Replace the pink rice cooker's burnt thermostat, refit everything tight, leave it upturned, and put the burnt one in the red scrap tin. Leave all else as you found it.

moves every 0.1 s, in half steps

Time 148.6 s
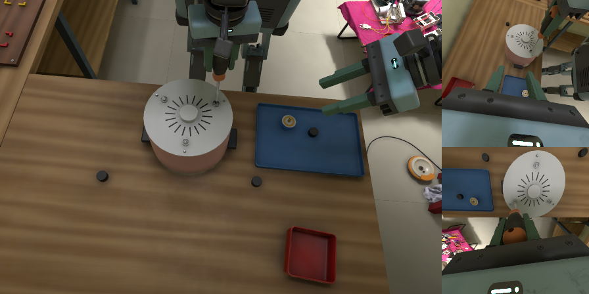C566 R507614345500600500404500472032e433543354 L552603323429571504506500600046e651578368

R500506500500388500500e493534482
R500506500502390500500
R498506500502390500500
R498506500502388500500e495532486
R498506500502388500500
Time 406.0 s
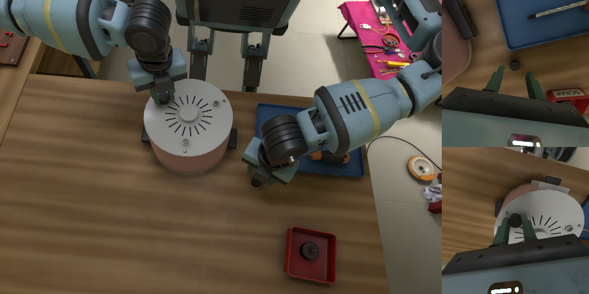C566 R476647346501600499593500537025e400591360 L537669307501600501586500449046e605589334

hold
R498520500
R498512500
R500504500
R500498500
R500496500
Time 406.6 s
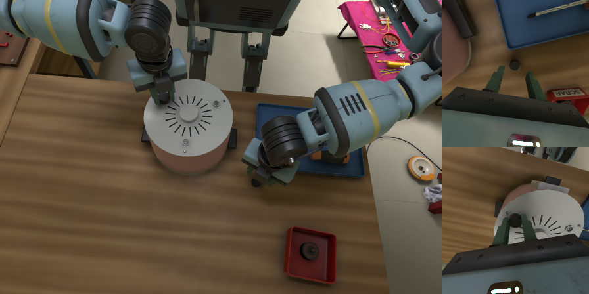C566 R476647346501600499593500537025e400591360 L537669307501600501586500449046e605589334

hold
hold
hold
R500500500
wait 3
R500500500500500500521
hold
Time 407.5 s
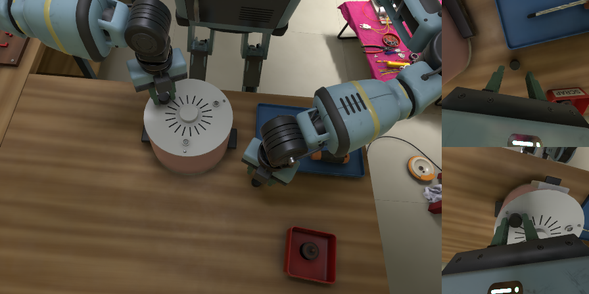C566 R476647346501600499593500537036e400591360 L537669307501600501586500449046e605589334

hold
hold
R500500500
R500484500 L500510500
R498466502 L498522500500502500500
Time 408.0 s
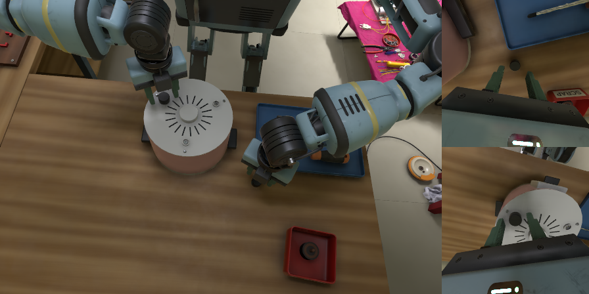C566 R476644346501600499593500537046e400590360 L537671307501600501586500449046e605589334

R498458502 L498534502
R500460500 L500544500
R500474500 L500542500
R500490500 L500532500
L500518500
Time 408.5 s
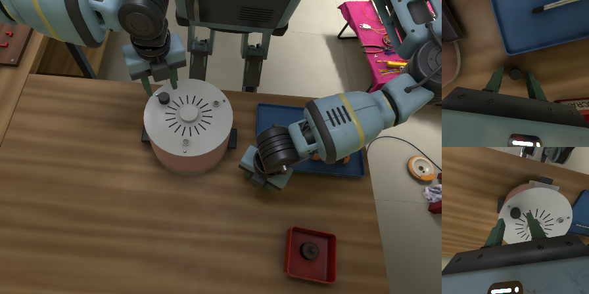C566 R476637346501600499593500537046e400586360 L537680307501600501586500449046e603595334

hold
hold
L500500500500500500460
L500500500500500500460
L500500500500500500460
L500500500500500500471
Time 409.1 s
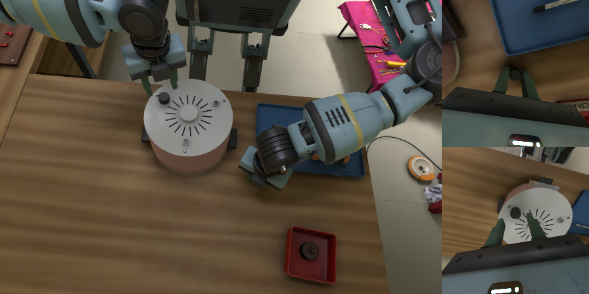C566 R476637346501600499593500537046e400586360 L537681307501600501586500449026e603596334

hold
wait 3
R486498501 L500484500
R468496502 L500464500
R440494506 L500434500e512458499
R416492509 L500408502e514444501
